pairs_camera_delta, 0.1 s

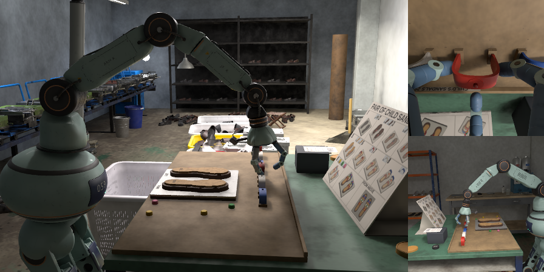R 205 111 1351, 19 96 19, 58 -27 77, 54, tips 0 -39 141, 31 20 139, -25 15 135. Base. Camera 1299, -1 -98 -21

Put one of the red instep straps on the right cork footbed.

position x=-1 y=-2 z=+0 grip=-15 thumb thumb_x=+0 thumb_y=+6 thumb_z=-2 index index_x=-6 index_y=-6 index_z=-2 middle middle_x=+0 middle_y=+0 middle_z=+0 | base forward=+0 left=+0 turn_left=+0.0
